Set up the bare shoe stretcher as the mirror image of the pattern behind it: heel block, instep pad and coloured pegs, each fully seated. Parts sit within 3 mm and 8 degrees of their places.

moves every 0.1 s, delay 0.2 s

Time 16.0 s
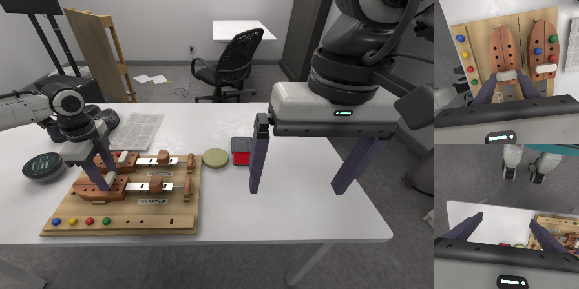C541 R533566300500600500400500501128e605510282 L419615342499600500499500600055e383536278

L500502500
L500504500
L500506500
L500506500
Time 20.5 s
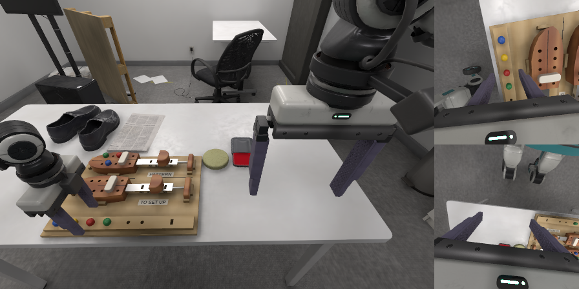C541 R533567300500600500400500501128e605511282 L414621315500600500498500600065e369537257

L500509501
hold
L500501500
hold
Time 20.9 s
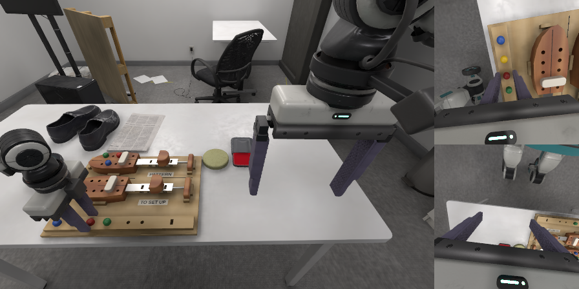C541 R533567300500600500400500501128e605511282 L414625315500600500498500600033e369539257

hold
hold
hold
L500500500500500500471
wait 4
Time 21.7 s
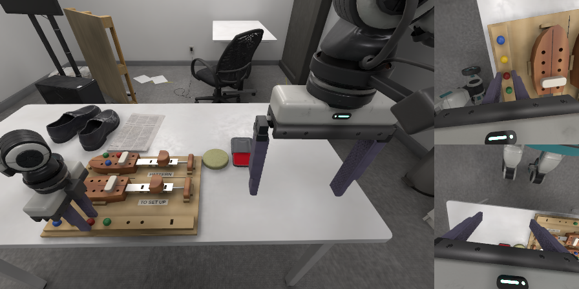C541 R533567300500600500400500501128e605511282 L414625315500600500498500600019e369539257

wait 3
L500495500
L500489500
L500481501
L500476504
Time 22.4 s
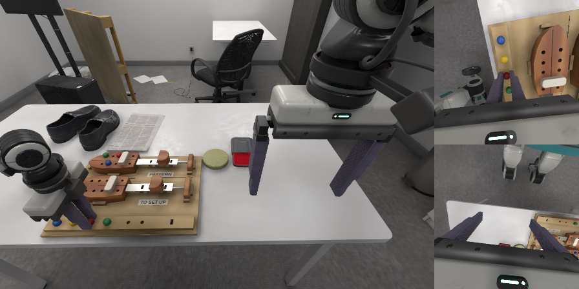C541 R533567300500600500400500501128e605511282 L414625315500600500498500600017e369538257

L500474515
L499476527
L499485537e514492526
L499496541e517494529
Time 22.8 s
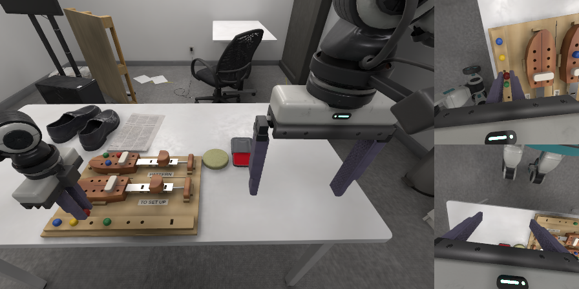C541 R533567300500600500400500501128e605511282 L413615318500600500498500600017e370536258

L498505535
L499511524
L499512513
L499511504
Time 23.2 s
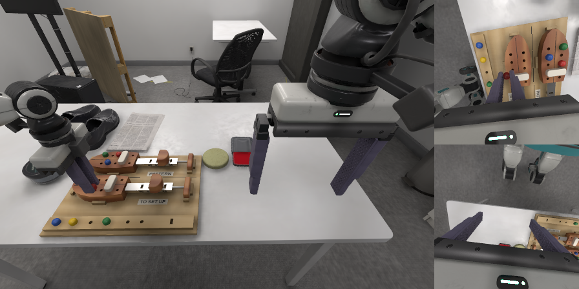C541 R533566300500600500400500501128e605510282 L413611334500600499498501600017e376533269

hold
L500502499
hold
hold
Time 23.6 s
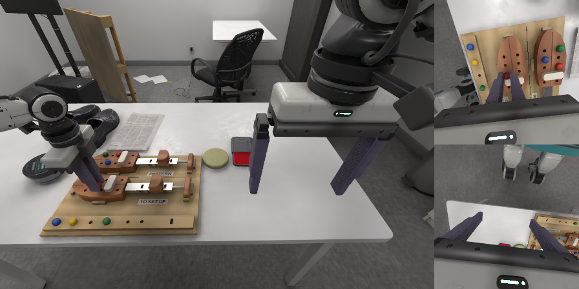C541 R533566300500600500400500501128e605510282 L413615337500600500498500600017e378535272

L500502500
L500505500
L500506500
L500506500
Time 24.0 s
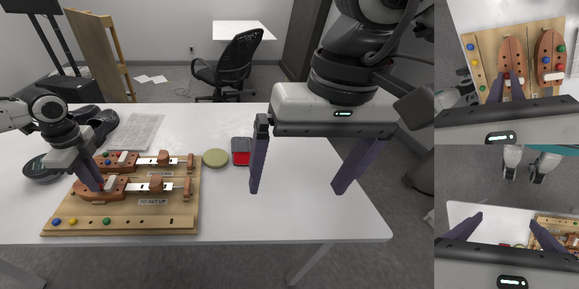C541 R533566300500600500400500501128e605510282 L413616337500600500498500600017e378535272

hold
hold
hold
L500506500
L500510500
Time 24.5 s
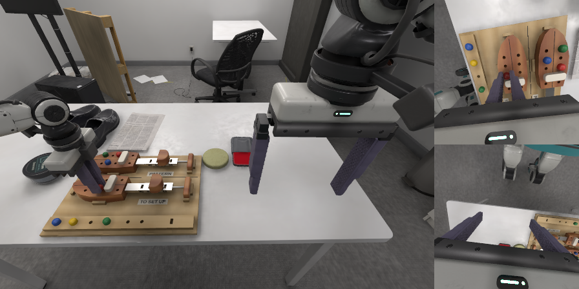C541 R533566300500600500400500501128e605510282 L413618337500600500498500600017e378536272

L500512500
L500512499
hold
hold
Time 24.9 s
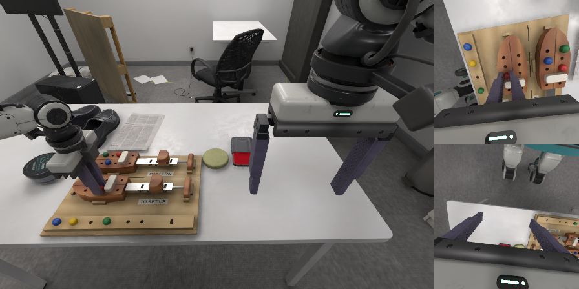C541 R533566300500600500400500501128e605510283 L413619338500600501498499600017e378537273

L500504499
L500500499
L500499499
hold
hold
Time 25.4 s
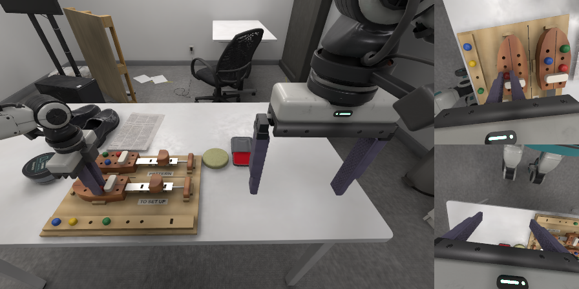C541 R533566300500600500400500501128e605510282 L413619337500600500498500600017e378537272

hold
L500499500499500500512
hold
hold
hold
